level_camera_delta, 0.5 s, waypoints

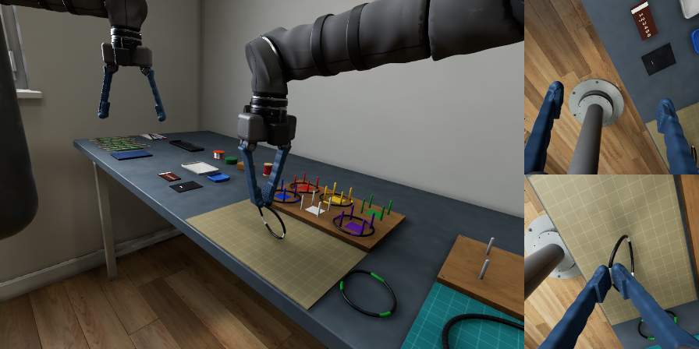R 15 205 471, 0 100 0, 84 0 54, 3. L -323 91 684, 0 100 0, 99 0 16, 124. Camera 301, 2 31 95, 100 -8 0

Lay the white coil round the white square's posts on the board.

R592451592500483500497
